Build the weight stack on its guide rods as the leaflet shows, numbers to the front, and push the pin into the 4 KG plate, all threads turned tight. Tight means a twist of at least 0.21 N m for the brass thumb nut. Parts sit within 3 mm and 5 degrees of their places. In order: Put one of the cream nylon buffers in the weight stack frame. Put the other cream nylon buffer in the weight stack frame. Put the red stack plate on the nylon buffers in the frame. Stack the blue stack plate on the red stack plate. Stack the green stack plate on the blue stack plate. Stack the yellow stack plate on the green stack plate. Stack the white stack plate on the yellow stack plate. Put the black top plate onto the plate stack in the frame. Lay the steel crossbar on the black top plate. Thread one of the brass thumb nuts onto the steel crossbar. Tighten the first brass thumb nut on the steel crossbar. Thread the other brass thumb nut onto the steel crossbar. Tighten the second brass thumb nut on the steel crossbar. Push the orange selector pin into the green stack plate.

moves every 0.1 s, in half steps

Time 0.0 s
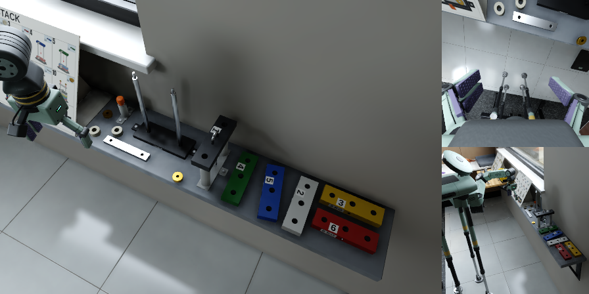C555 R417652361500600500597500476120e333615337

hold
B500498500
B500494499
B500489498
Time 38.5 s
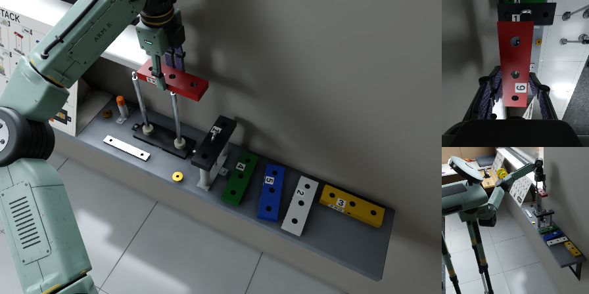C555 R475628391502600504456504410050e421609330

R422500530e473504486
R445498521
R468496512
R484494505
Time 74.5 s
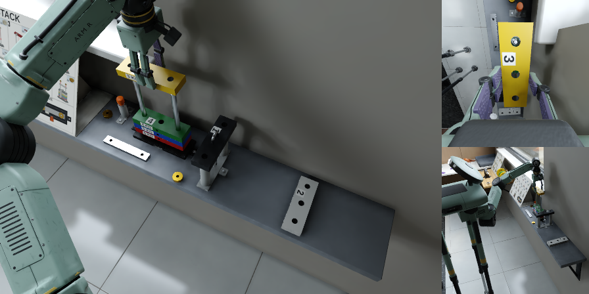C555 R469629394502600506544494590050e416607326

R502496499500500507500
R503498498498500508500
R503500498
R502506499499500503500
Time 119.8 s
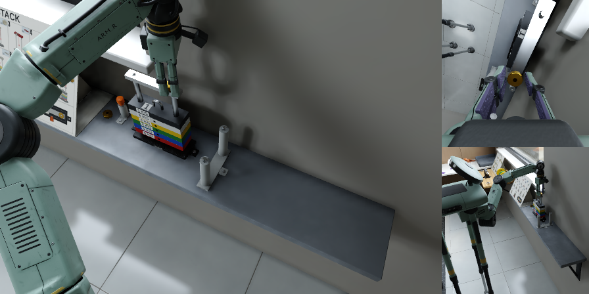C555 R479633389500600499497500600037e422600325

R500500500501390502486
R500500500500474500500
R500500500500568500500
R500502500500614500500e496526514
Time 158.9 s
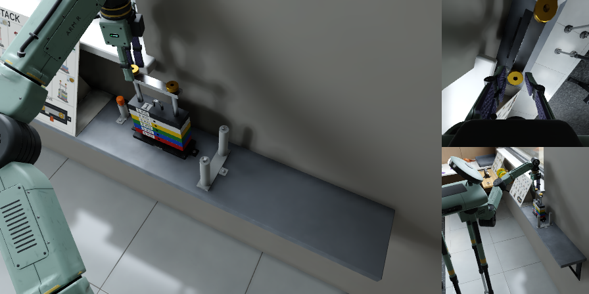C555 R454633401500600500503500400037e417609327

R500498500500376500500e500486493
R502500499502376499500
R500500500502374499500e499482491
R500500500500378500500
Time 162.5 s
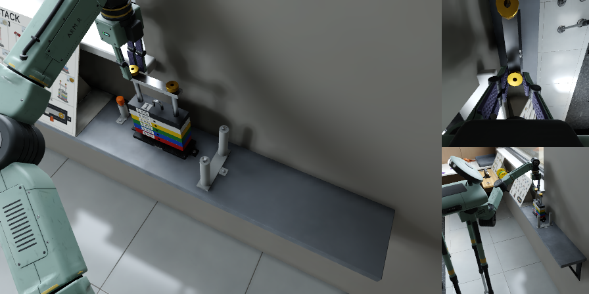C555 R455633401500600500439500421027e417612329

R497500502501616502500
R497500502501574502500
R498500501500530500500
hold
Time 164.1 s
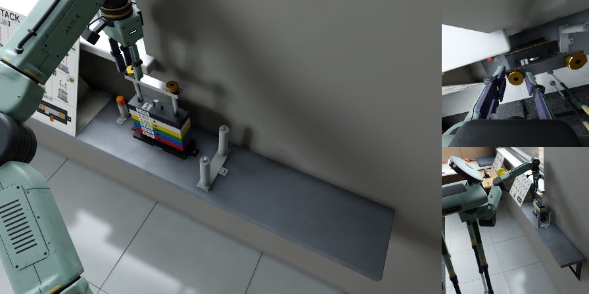C555 R454633401500600500580500440037e417606326

R500500500502376499500
R500500500502376499500e501482490
R500500500500378500500
R500500500500378500500e505480492
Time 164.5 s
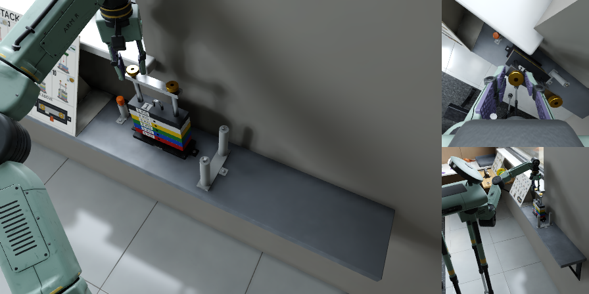C555 R454633401500600500597500525037e418603324

R500498500500376500500
R499498498500376500500
R500500500502374499500e499500498
R500500500502378499500
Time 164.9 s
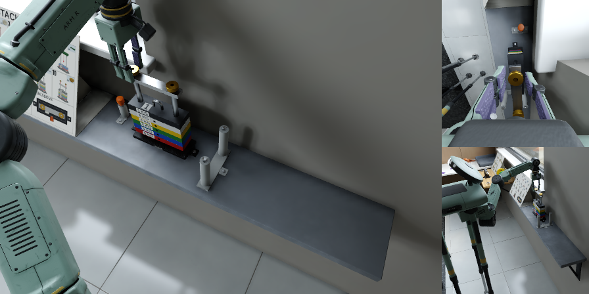C555 R454633401499600500540500592037e418600323

R500500500499378498500e498504501
R500500500500376500500
R500500500500392500486
R500500500500476500500
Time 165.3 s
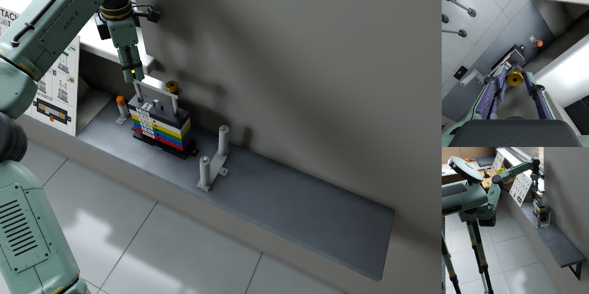C555 R454633401500600500457500590036e418600323

R500500500500566500500e498510504
R500502500500614500500
R500502500500626500500e496518509
R500502500500624500500
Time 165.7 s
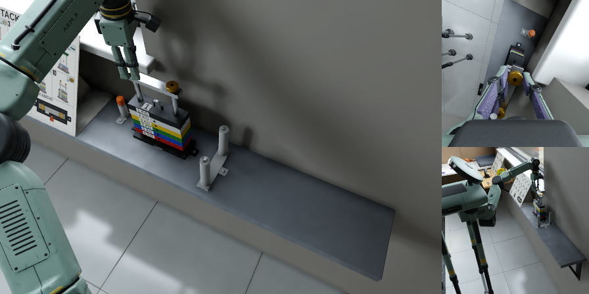C555 R454633401500600500520500598028e418603324

R499502498500626500493e496516509
R499502498498626501504
R499502498498624501500e498514508
R499502498498624501500
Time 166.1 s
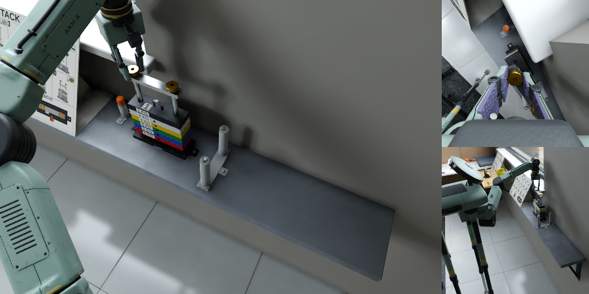C555 R455633401500600500589500545028e417606326

R499502498500624500500e497516506
R496500498500622500500
R496500498501624502500e499510505
R497500499499626503500
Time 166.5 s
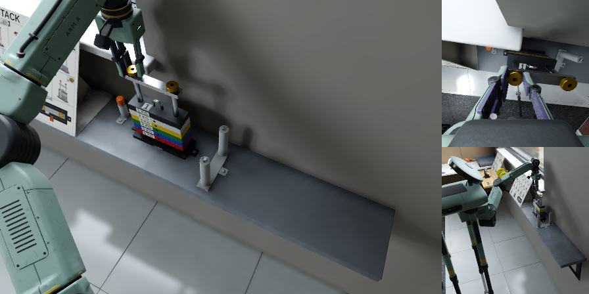C555 R455633401501600500590500457028e417609327

R496500500499622503500e503506505
R496500500500624500500
R496500500500622500500
R496500500501622502500e499508503
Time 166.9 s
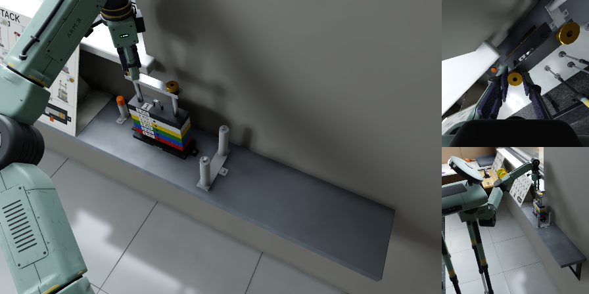C555 R455633401500600500524500403027e417612329

R497500502501626502500e500500500
R497500502500624500500e499498498
R497500502500624500500e499500498
R497500502500624500500e499500498
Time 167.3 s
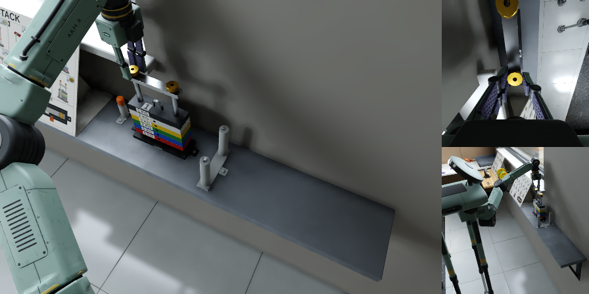C555 R455634401500600500438500421027e417612329

R497500502501614502500
R498500501501574502500e499500498
R498500501500528500500
hold
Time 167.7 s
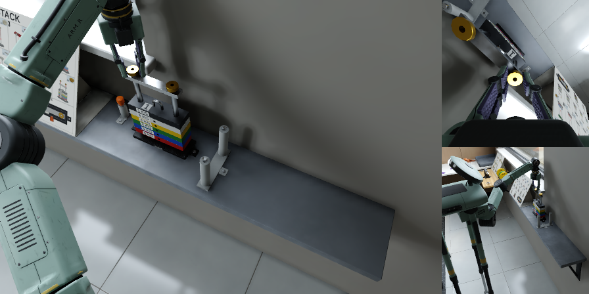C555 R454634401500600500406500465027e417612329

hold
R498500501500450500510
R498500501500400500500e499490494
R498500501501374502500
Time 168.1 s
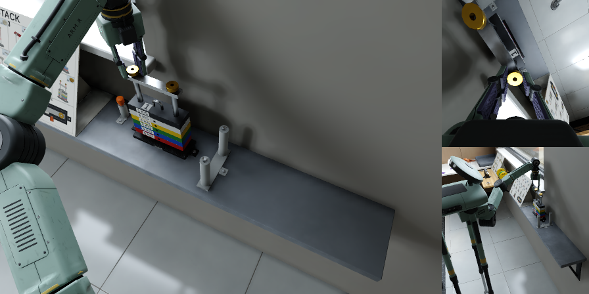C555 R454634401500600500423500437031e417612329

R500498500501374502500e499484491
R502500499500376500500
R500500500502376499500
R500500500500374500500e500488493
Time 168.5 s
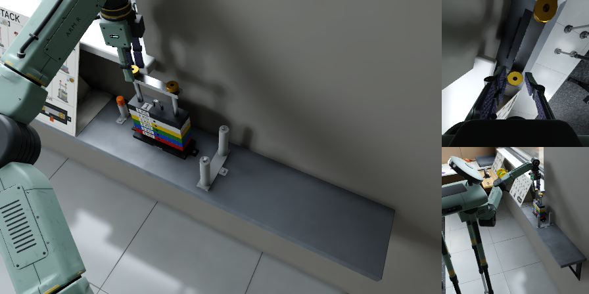C555 R454634401500600500503500400037e417609328

R500500500500376500500
R500498500500378500500e502484492
R500500500500376500500
R500500500500376500500e501482490
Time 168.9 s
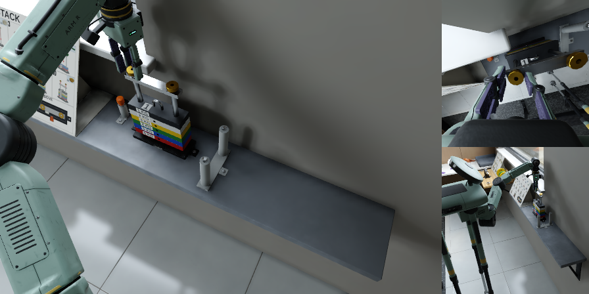C555 R454633401500600500580500439037e417606326

R500500500502374499500
R500500500502374499500e501482490
R500500500500374500500
R500500500500378500500e505482492
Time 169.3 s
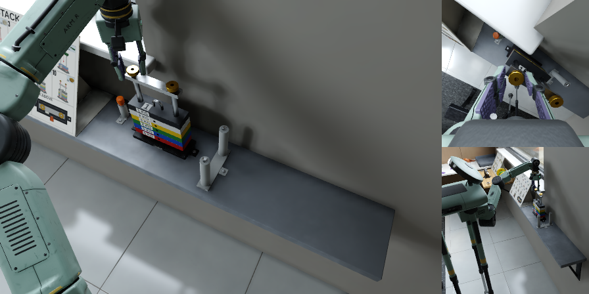C555 R454634401499600500597501525037e417603324

R501500502502374499500
R500498500502374499500
R500500500499376498500
R500500500499376498500
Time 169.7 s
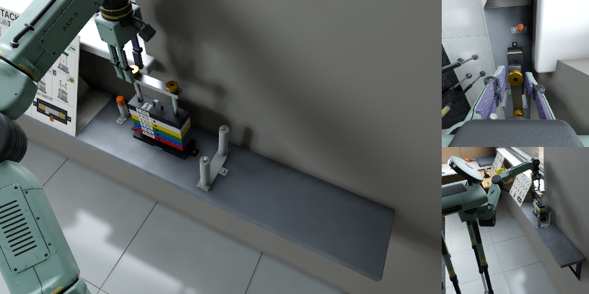C555 R454634401500600500541500591037e418600323

R500500500500376500500e498504501
R499500498500374500500
R500500500500392500486
R500500500500476500500
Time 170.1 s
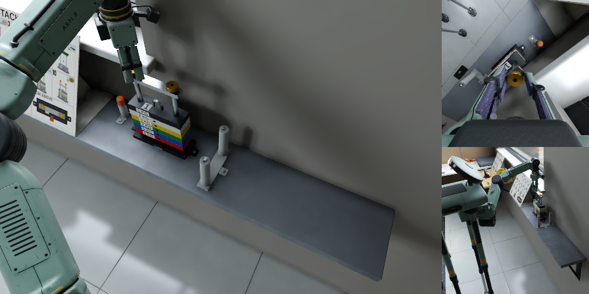C555 R454634401500600500457500590037e418600323

R502500499500566500500
R500502500500614500500e495516508
R500500500500624500500
R500500500500626500500e498516508
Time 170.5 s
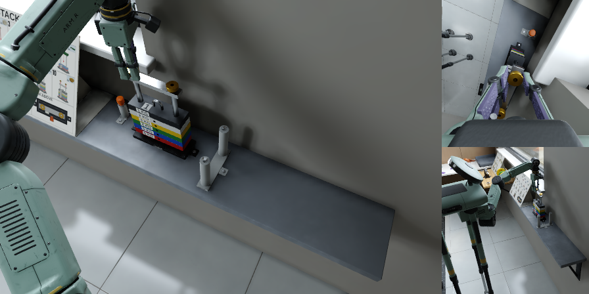C555 R454634401500600500520500598027e417603324

R500500500500624500500
R500500500500624500494e500512507
R499500498500624500500
R499500498500622500500
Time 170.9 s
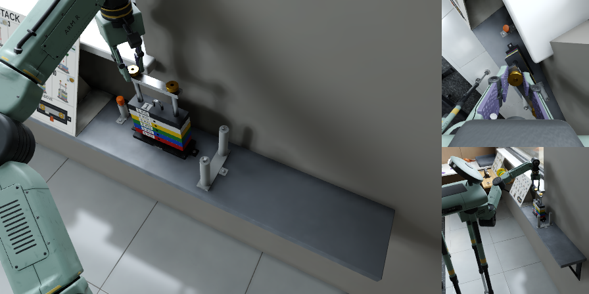C555 R454634401500600500589500545027e417606326

R499500498500624500500e498516508
R499500498500622500500
R499500498500624500500e500510504
R496500498498626501500
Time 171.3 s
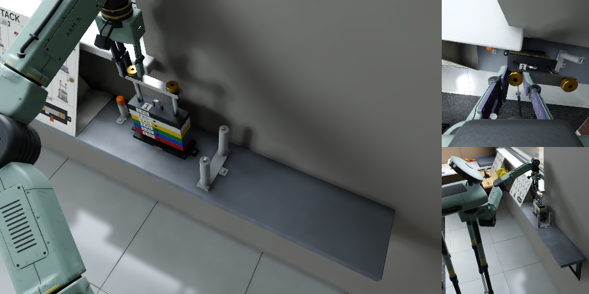C555 R455634401500600500591500458027e417610328

R496500498499624503500e500510504
R496500498501622502500
R496500498500624500500e498508504
R496500500500624500500
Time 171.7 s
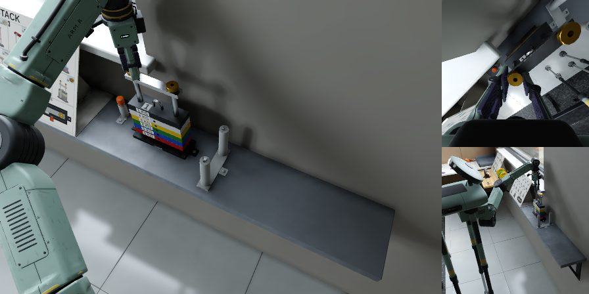C555 R455634401500600500523500403027e417612329

R496500500501624502500e498504501
R496500500501622502500e499498498
R496500500501624502500e499496498
R496500500501626502500e500498500
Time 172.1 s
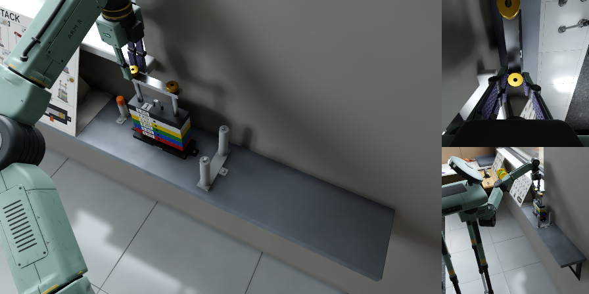C555 R455634401500600500439500421027e417612329

R497500502501618502500e500498500
R497500502500574500500
hold
R497500502501504502500
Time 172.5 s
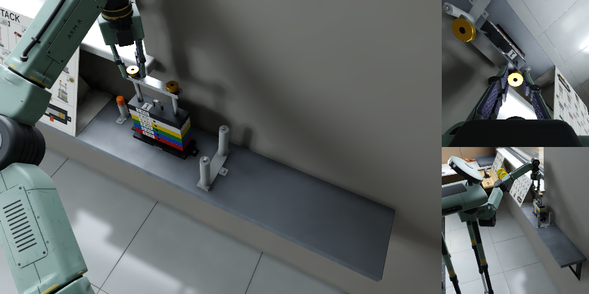C555 R455634401500600500406500466027e417613329

hold
hold
R500500500500500500500
hold
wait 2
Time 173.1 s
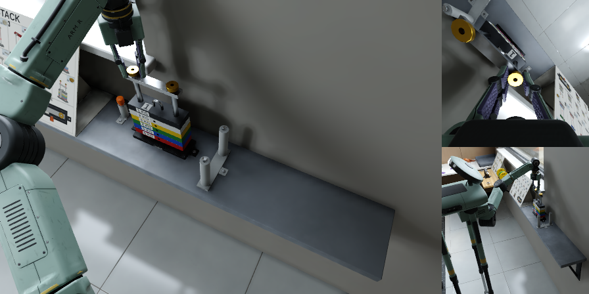C555 R455634401500600500406500466027e417613329

R498500501500448500510
R497500502500398500500e500490496
R497500502500378500500
R498500501500376500500e500484493
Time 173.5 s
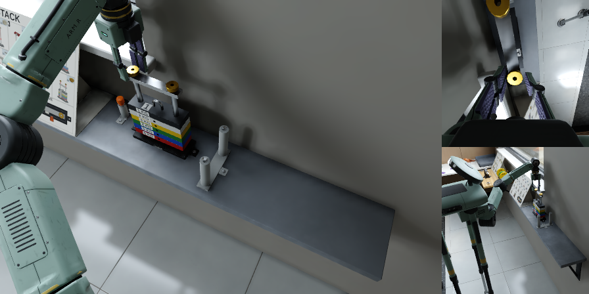C555 R454634401500600500449500414037e417611328

R500500500500376500500
R500500500500376500500
R500500500500374500500e500488496
R500500500500374500500
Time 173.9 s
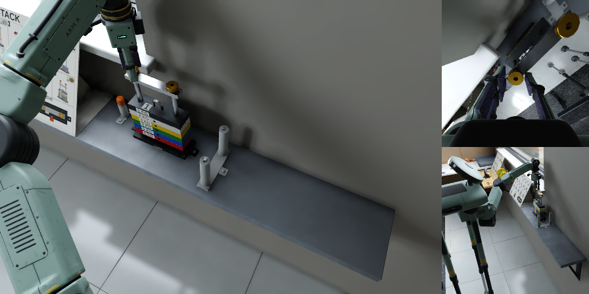C555 R454634401500600500536500407037e416609327

R500498500500378500500e502484492
R500500500500376500500
R500500500500376500500e502484492
R500500500500376500500
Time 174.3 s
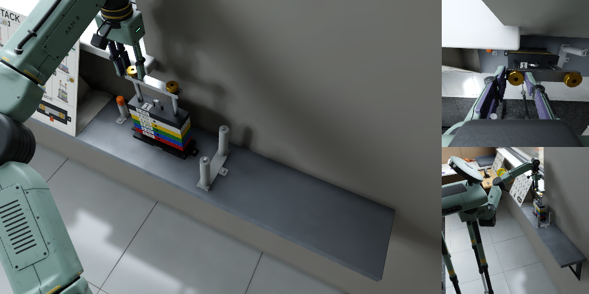C555 R454634401499600500595501470037e417606326

R500500500500376500500e501482490
R500500500502378499500
R500498500502378499500e503480489
R500500500500376500500
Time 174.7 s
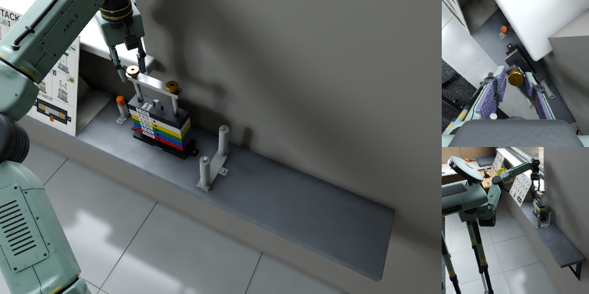C555 R454634401500600500583500555037e417602324

R500500500499376498500e507480491
R500500500500374500500e501494497
R497498499500378500500
R502500499500378500500
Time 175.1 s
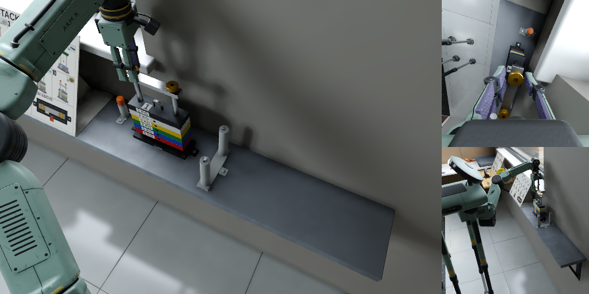C555 R454634401500600500508500600037e418601323

R500500500500378500500e498502501
R502500499500392500486
R500502500500476500500
R500500500500566500500
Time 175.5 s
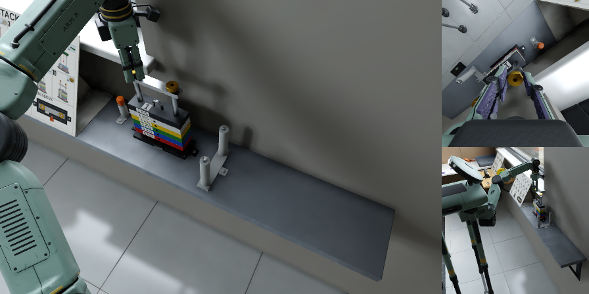C555 R454634401500600500465500594029e418601323

R500500500500616500500e497516506
R500500500500626500500
R500500500500626500500e497516506
R502500499500626500494
